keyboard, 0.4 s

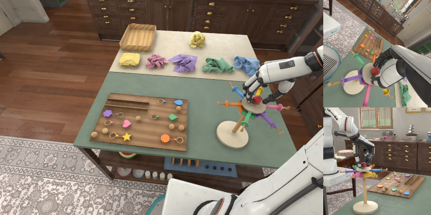R 400 496 433, 0 100 3, -96 -1 28, 39, tips 21 37 177, 34 96 178, 9 97 178, -14 57 94, -31 55 84. Base. Camera 1588, 0 79 62, 100 0 0

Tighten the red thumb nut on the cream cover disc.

> q10
